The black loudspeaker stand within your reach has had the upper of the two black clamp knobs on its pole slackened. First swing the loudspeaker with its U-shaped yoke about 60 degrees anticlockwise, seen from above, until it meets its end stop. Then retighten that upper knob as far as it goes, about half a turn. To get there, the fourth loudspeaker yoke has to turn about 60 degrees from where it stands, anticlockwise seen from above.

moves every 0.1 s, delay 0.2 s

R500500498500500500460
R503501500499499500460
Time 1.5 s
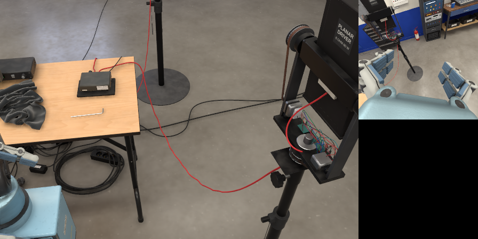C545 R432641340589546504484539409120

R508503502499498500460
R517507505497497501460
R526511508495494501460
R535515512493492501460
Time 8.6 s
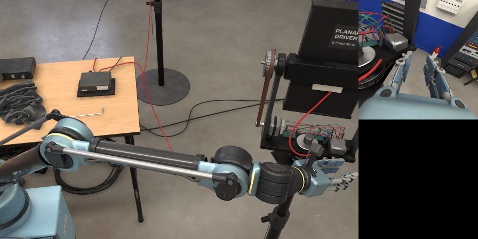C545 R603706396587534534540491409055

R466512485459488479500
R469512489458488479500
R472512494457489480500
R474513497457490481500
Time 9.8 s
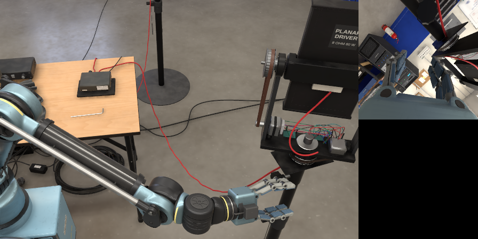C545 R568722392596514526496419558068

R483516514455495483500
R485517517455496483500
R488517522455497483500
R493518526455496483500
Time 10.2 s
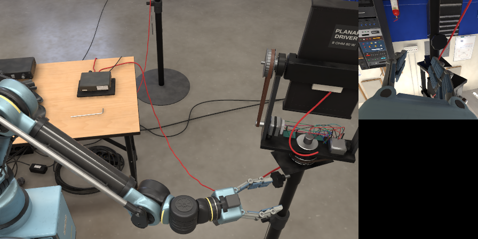C545 R560730399596507526476487596068

R502517528457496483500
R510515528462496485500
R516510523474497490500
R518505516486498495500
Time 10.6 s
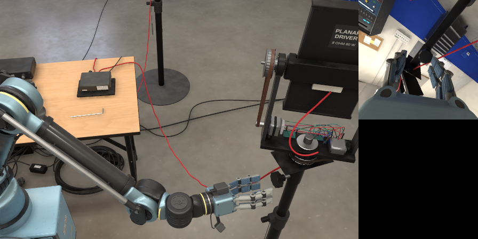C545 R560738411596501528476552582068

R519503511495499498500
R517501507
R514500505
R510499503
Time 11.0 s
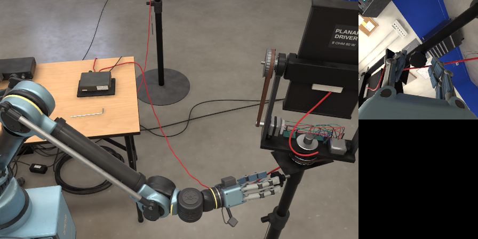C545 R568739417596500530477564574068

R505500501
hold
hold
hold
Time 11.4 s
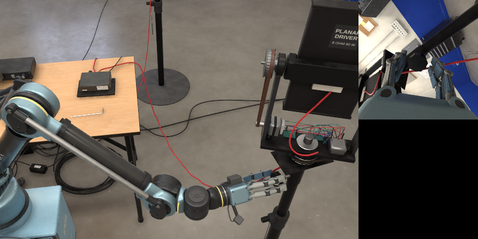C545 R571739418595500530477563574068

hold
hold
hold
hold
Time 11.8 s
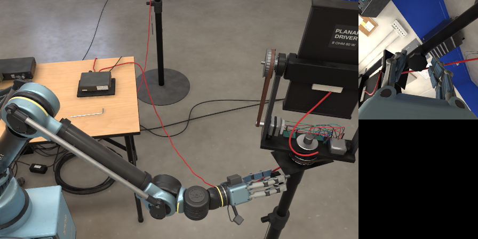C545 R571739418595500530477563574068

hold
hold
hold
hold
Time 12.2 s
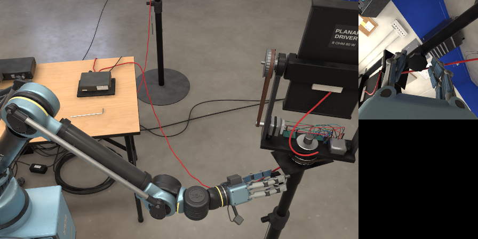C545 R571739418595500530477563574068

hold
hold
hold
hold
